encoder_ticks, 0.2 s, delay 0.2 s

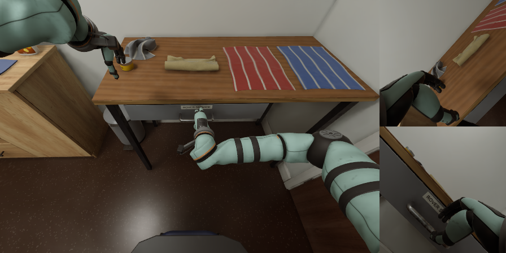R joints 74 36 -83 107 19 -106 135, 583 -34 59, 62 0 -79, 79 -1 62, 30, tips 13 18 104, 18 61 105, 4 61 105. L joints 100 74 -64 110 94 -91 90, 598 202 282, 9 0 -100, -100 0 -9, 52, tips 13 -7 105, 18 -72 105, 3 -71 105. Torso joints 146. Base. Head 0 39. Camera 211 1 524, 59 0 -81, 0 -100 0
2889,2454,1102,3267,2268,847,3583,30,13,18,104,18,61,105,4,61,105,3182,2884,1323,3295,3120,1008,3069,52,13,-7,105,18,-72,105,3,-71,105,146,0,0,2048,2047,2491

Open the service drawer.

2895,2433,1071,3179,2225,925,3593,30,13,18,104,18,61,105,4,61,105,3181,2884,1323,3296,3120,1008,3069,53,13,-7,104,18,-72,105,3,-71,105,147,0,0,2048,2046,2491
